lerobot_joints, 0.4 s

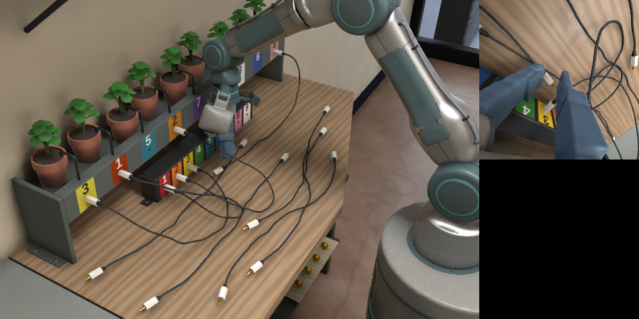R joints 4 34 93 11 62 -39, 580 3 68, -14 19 -97, -46 86 23, 24. Torso joints 60. Base. Camera -8 1009 886, 39 -71 -58, -87 -49 1
{"j1.pos": 4.2, "j2.pos": 33.6, "j3.pos": 92.9, "j4.pos": 11.4, "j5.pos": 62.4, "j6.pos": -38.7, "grip.pos": 27, "t1.pos": 60.2, "forward.pos": 0.0, "left.pos": 0.0, "turn_left.pos": 0.0}

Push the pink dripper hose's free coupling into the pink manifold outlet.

{"j1.pos": 1.9, "j2.pos": 35.4, "j3.pos": 89.9, "j4.pos": 5.1, "j5.pos": 63.9, "j6.pos": -60.5, "grip.pos": 27, "t1.pos": 60.2, "forward.pos": 0.0, "left.pos": 0.0, "turn_left.pos": 0.0}
